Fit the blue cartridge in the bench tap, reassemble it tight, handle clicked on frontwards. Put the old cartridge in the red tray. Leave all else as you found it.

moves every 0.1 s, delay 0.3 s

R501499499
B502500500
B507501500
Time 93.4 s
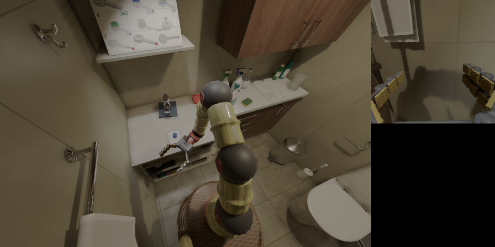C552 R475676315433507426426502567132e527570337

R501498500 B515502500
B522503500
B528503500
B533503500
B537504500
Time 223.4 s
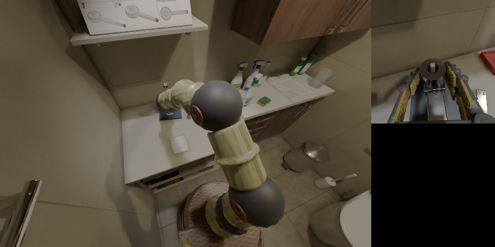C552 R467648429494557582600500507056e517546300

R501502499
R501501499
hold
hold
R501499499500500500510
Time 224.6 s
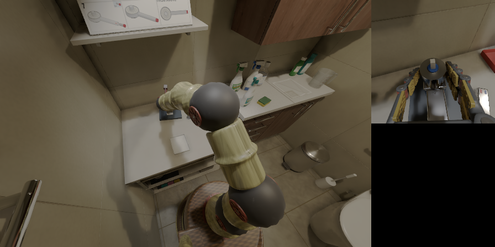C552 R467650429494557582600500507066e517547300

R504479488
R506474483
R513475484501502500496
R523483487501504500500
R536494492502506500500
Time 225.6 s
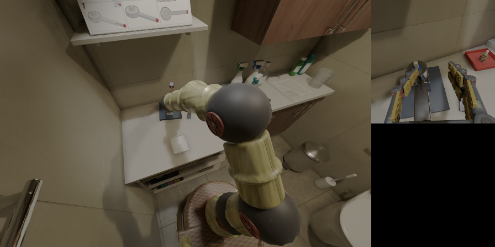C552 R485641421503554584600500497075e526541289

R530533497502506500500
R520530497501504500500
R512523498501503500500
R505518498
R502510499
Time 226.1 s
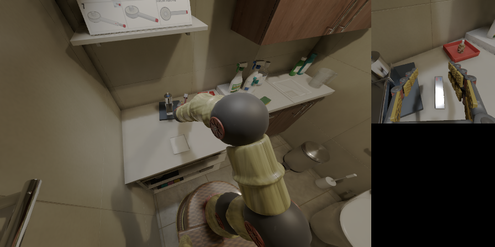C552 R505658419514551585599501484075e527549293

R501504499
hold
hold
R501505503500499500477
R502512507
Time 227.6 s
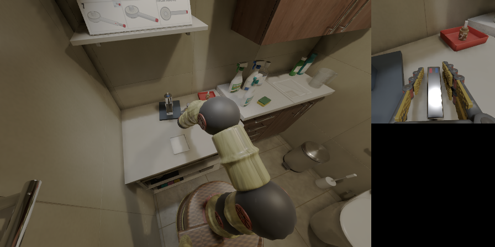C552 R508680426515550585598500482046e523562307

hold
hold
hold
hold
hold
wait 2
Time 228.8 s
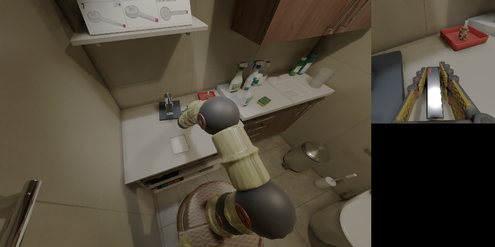C552 R508679426515550585598500482031e523562307

R500480499
R495467500500498500500
R488459501498497500500
R477453501496495500500
R466451502495492501500
R461451503494491501500
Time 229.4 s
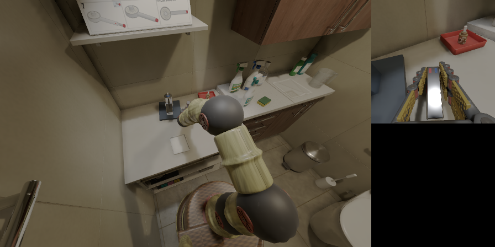C552 R507670426514550585599500484031e525555302

R460451503494491500500
R460451503494491500500
R462453502494491501500
R465457502495491501500
R470464502495492500500
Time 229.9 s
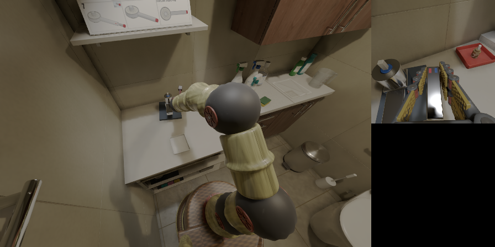C552 R488646428502559581600499498031e524541296

R475473502496494500500
R480482501497495501500
R486494500498496501500
R491504500
R496511500500499500500
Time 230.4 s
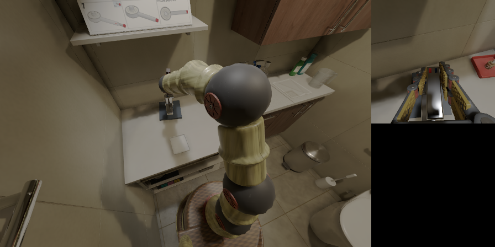C552 R471628429492566575599500511031e523534295

R499511499
R501507498
hold
hold
hold
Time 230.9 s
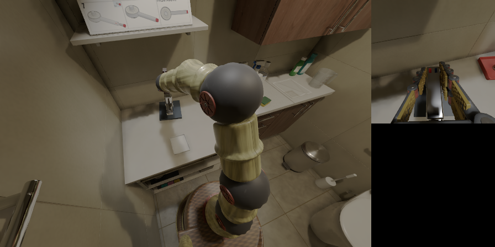C552 R468632429490567574599500514031e521536297

R502500500
R502501500
R501501499
R501501498
R501501498
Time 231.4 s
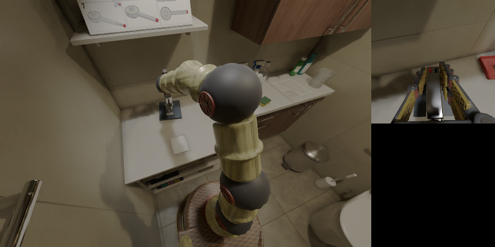C552 R468632429489567574599500514031e521536297

R501501499
R501501500
R502502499
R502504499
R501504500
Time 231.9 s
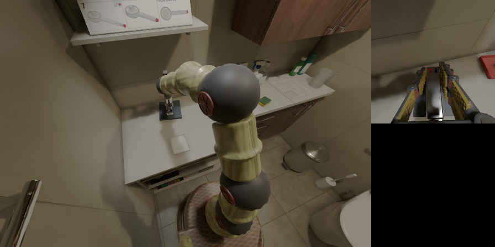C552 R467634429489567574599500514031e521536298

R501502499
R501501499
hold
hold
hold
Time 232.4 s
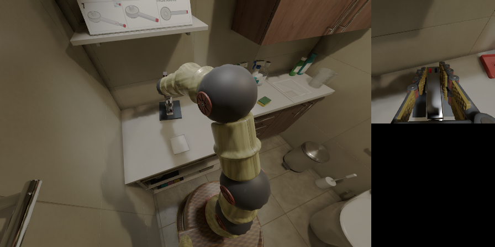C552 R467636429489566574599500514031e520537299

R502502499
R502506499
R502508499
R501510499499500500500
R501514499
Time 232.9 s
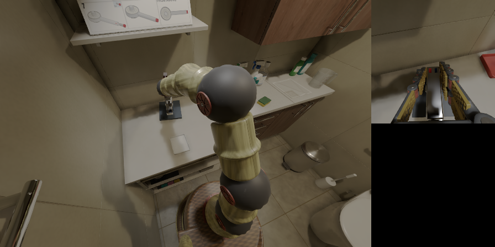C552 R468637429489566574599500514031e520538299

R502517499
hold
hold
R501512500
R501508500
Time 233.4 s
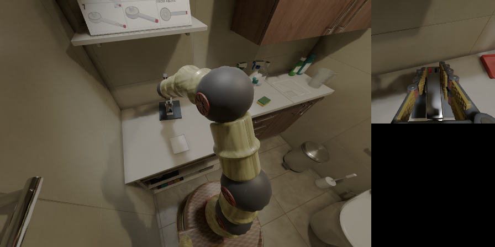C552 R467638431489565575599500514031e519539301

R501504500
R501501500498500500513
hold
hold
hold
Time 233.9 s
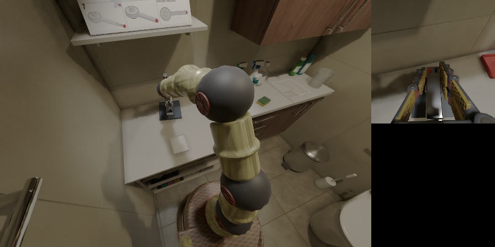C552 R467638430489566574599500514031e520538300

hold
hold
R502495497500500500526
R502490495
R502484491
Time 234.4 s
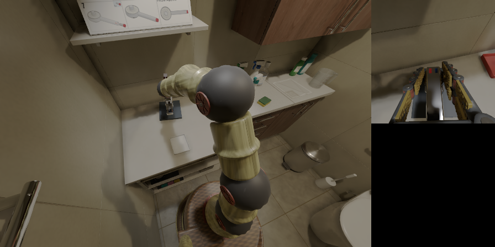C552 R468638429489567574599500514044e520538299

R503475485
R504470478501501501527
R505471470502502501500
R506476463504502500500
R507480458505502500500
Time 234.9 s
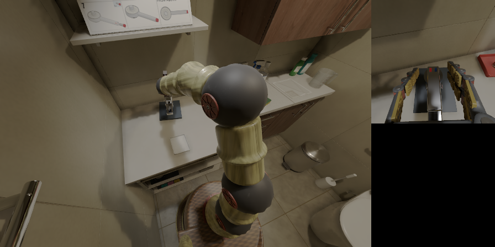C552 R468629423489566574599500514074e524533291

R507482457505503501500
R507484461504503501500
R506487467503503500500
R505490476502502500500
R503493484502501500500
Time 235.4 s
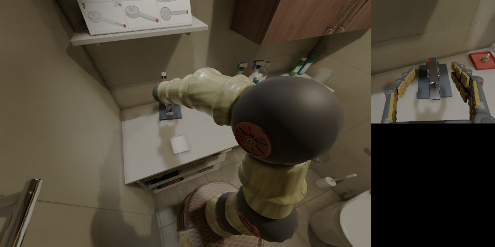C552 R471619404492559580600501509090e532528273

R503497492
hold
R501498499
hold
hold
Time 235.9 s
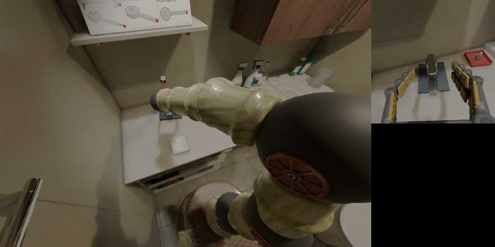C552 R472616396494557582600500508090e536528267

hold
hold
hold
hold
hold
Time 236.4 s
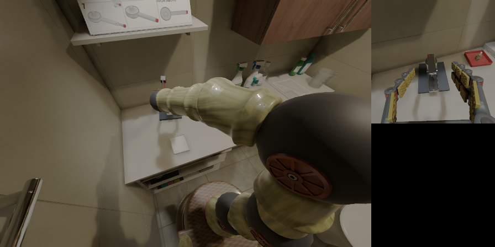C552 R472616396494557582600500508090e536528267

hold
hold
hold
hold
hold
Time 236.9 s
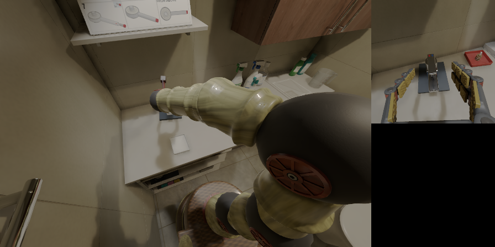C552 R472616396494557582600500508090e536528267

done
